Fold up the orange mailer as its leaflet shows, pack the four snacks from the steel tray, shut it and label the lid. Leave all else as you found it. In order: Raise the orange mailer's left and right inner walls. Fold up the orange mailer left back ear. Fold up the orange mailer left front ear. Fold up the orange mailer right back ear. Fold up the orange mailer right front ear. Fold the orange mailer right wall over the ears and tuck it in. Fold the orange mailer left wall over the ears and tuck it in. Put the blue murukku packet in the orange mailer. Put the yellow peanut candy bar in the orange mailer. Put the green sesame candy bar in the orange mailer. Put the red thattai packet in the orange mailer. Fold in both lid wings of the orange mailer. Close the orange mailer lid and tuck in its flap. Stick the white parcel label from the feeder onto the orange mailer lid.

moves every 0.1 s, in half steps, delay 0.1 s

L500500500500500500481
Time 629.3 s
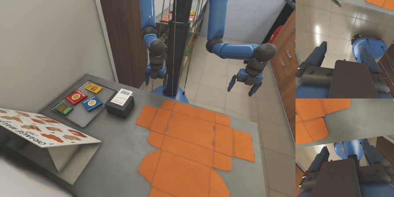C546 R508630398500600500407500538094e500587476 L622630383500600500407500538094e602597457

L493502501500502500500
L483508503500506500462
L476512504500510500500
L473512504500510500460
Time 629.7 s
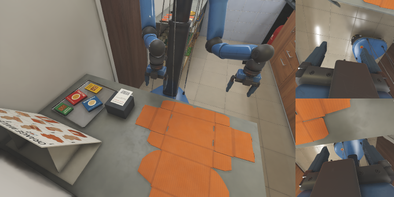C546 R508630398500600500407500538094e500587476 L619632384500600500409500541083e601598458

L475512503500510500460
L475512503500510500460
L476512504500510500465
L476512504500508500460
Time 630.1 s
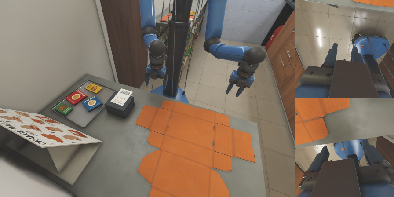C546 R508630398500600500407500538094e500587476 L613635384500600500412500548026e599599460

L475512503500508500500
L475512503500510500500
L482508504500508500500
L493504501
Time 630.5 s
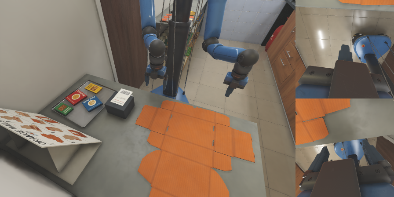C546 R508630398500600500407500538094e500587476 L608637385501600500416501554000e597599462

hold
hold
hold
R500494500 L501494501
R500480500e500482500 L499480501e500482500
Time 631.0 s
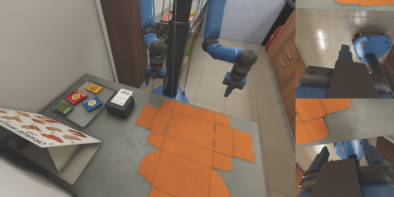C546 R508630398500600500407500538094e500587476 L608638385500600500416500554000e597599462

R500464500e500464500 L499464501e500464500
R500452500e500456500 L500452500e500456500
R500450503e500458500 L501450501e501458499
R500452503e500460500 L500452500e501458499
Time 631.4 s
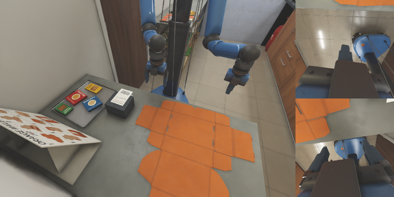C546 R508622398500600500407500538094e500579476 L608629385500600500416501554000e597590461

R500458500e500460500 L500458500e500460500
R500462500e500460500 L500462500e500460500
R500470500e500460503 L500470500e500460503
R500484500e500472503 L500484500e500472503
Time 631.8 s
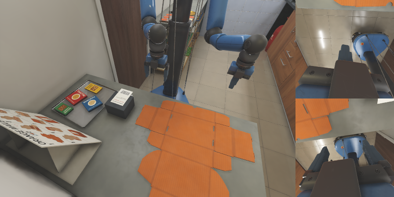C546 R508612398500600500407500538094e500570476 L608620385500600500416501554000e597581461

hold
hold
hold
L500498500
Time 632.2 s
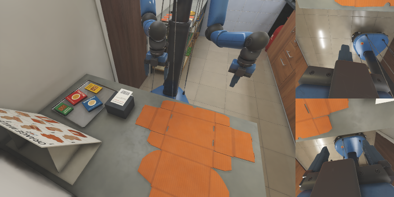C546 R508612398500600500407500538094e500569476 L608619385500600500416500554000e597580462

hold
B501500501
B505501503
B509503505
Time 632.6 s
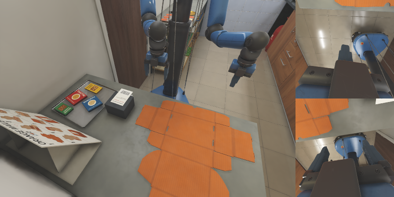C546 R508611398500600500407500537094e500569475 L608619385500600500416500554000e597580461

B512504507
B516505509
B520505512
B523506514
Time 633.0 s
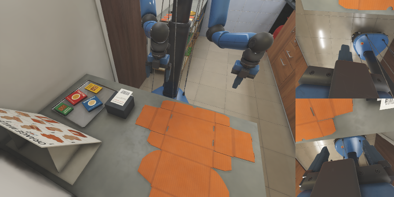C546 R511611390500600500406500535094e500569466 L611619380500600500414501552000e599580455

B525507515
B527509516
R500500500 L500500500 B530509518
B532510520
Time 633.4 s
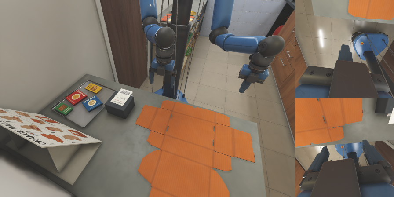C546 R516611377500600500405500531094e502569451 L616618371501600500412501547000e601580445

B533510520
B535511521
B536511521
B536511522
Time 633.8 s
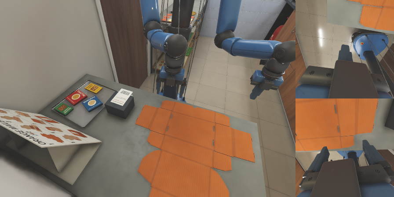C546 R524611359500600500403500524094e506569432 L625619360500600500409500542000e605580433

B536511522
B535510522
B535510521
B534510520
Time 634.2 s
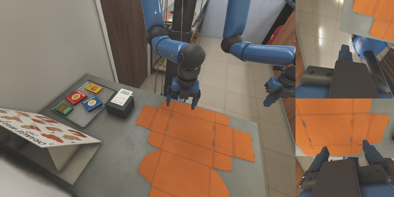C546 R534612341500600500402500518094e511569413 L634619348500600500406500535000e609580420

B532510519
B530509518
B528508517
B526508516
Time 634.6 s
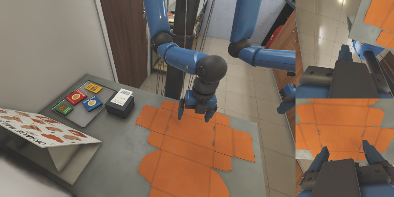C546 R544612325500600500401500512094e516569397 L643619338500600500405500530000e614580409

B522507514
B519506512
B516504510
B513503507
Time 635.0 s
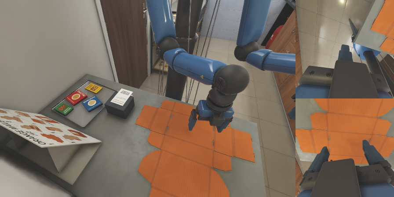C546 R551612315500600500400500508094e520569386 L650619332500600500403500526000e617580402

B509502505
B505502503
hold
hold
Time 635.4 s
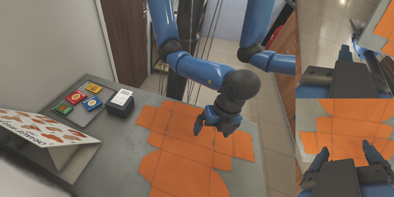C546 R553612311500600500400500507094e521569383 L652619330500600500403500525000e618580400

R473514547500506500484 L460510483500502500500
R446530591500510500469 L417520462500504500500
R435538605500512500500 L401524455500504500500
R434536603500512500460 L401522455500504500500
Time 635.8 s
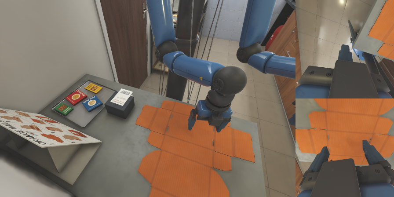C546 R546616324500600500401500511091e514577398 L641622325500600500404500526000e615580399

R435538605500512500463 L402524453500506500500
R441536605500514500461 L405526453
R441536605501514501500 L405526453499504501500
R439536603501512501475 L407524455499506501500
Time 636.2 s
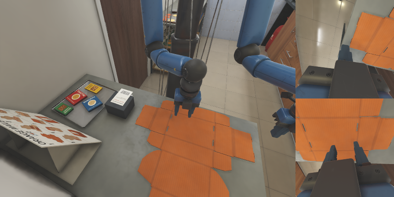C546 R532624347500600499402501522034e503583423 L619628315501600501404501530000e610579392

R439538603500512500500 L405524453
R437538603500512500483 L402524453499504501500
R437536603501512501500 L402524453499506501500
R444532596501512501500 L412522458
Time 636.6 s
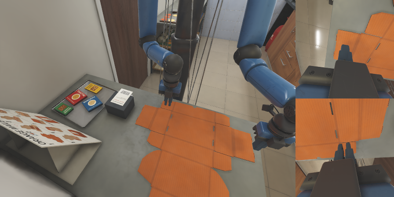C546 R518632370500600499405500531000e495580449 L598633304501600500406501533000e604574383

R468520558 L448512473500502500500
R490506518500502500500 L484504490
hold
hold
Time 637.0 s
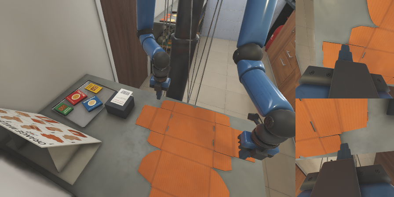C546 R512636380500600500406500535000e493578458 L588636300501600501406501535000e601572378

hold
hold
R497540500 L494538497499502501500
R497578497501502499500 L493574493
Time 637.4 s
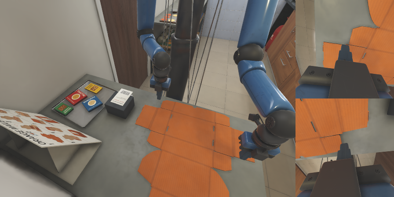C546 R512637380500600500406500535000e494578458 L589637299501600500406501535000e601572378

R500568497 L494566494
R500540497 L497542497
R501522496 L499522501499500501500
R500512494 L500510508
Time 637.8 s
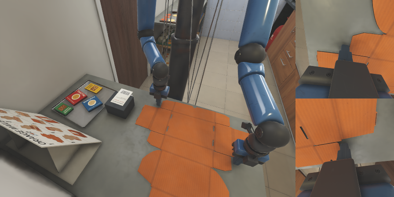C546 R512650379500600501407500536000e494579456 L587650298500600500407500535000e600570375

R493504484499494501500 L504504513500494500500
R483500472500488500500 L509500514500488500500
R474500460500484500500 L513500513500484500500
R470500453500480500500 L516502513500480500500
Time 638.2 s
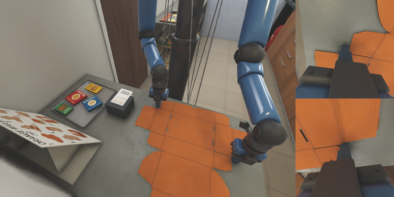C546 R510651375500600501405500530000e497580452 L589650301500600499405500530000e601572378

R469500452500478500500 L516502513500480500500
R469500449500480500500 L514500514501480501500
R473502456499482501500 L511500514501482501500
R480500463497486500500 L509500511500486500500
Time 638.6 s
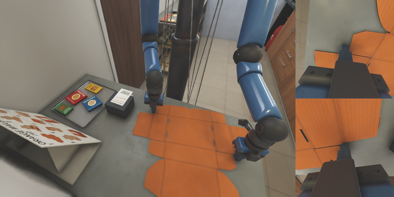C546 R503650365500600501401500515000e500582443 L592650304499600499401500515000e603574382

R487500479499492499500
R494498494500496500500 L503498500
R496486504 L504486496
R490472504 L511472497
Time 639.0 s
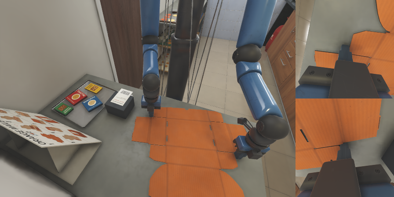C546 R501650362500600501400500510000e501582441 L594650305500600499401500511000e604575383

R462464479 L537464523
R435460449 L567460552
R424458435 L579460565
R419458434 L581458566
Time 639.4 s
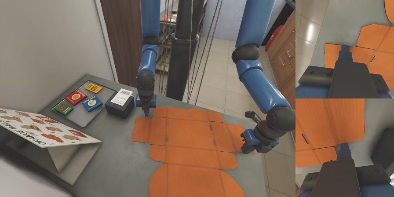C546 R491642355500600500400500510000e501583432 L604642312499600499401499511000e608579394

R419458434 L581458566
R425460439 L575462564
R453474465 L547476541501498499500
R483490489
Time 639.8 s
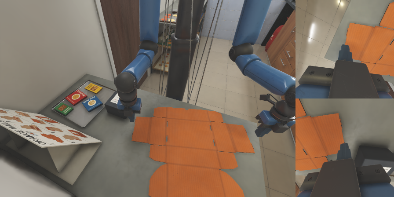C546 R474633341500600500400500510000e497582417 L620633325499600499401499510000e610582405

L503500503501500499500
hold
hold
hold
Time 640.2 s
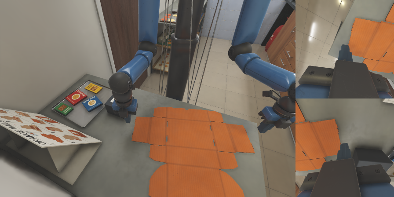C546 R473633341500600500400500510000e497582417 L621633326500600499401500510000e610582405

R503500500
hold
hold
R500500500
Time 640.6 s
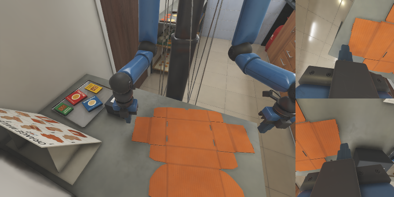C546 R474633341500600500400500510000e497582417 L621633326500600500401500510000e610582405

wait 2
R500548503500502500500 L499548493500502500500
R499592507500504500500 L497592489500504500500
R500582506 L497582494
R500550500 L499550499
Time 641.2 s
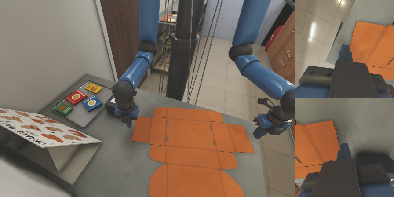C546 R474647342500600501401500512000e497583418 L620647325500600500401500512000e610582404

R503528500 L497528500
R507514501 L493514501
R510504501 L492504503
R514504500 L487504504
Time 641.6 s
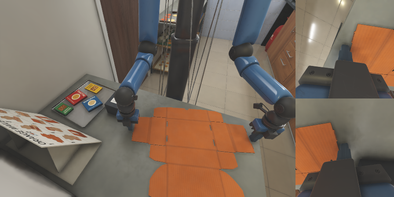C546 R474651342500600500401500512000e497582417 L619651325500600499401500512000e610581404

R516504499 L486502503
R517502497 L484502501
R513494499 L489494500
R513484499 L490484501
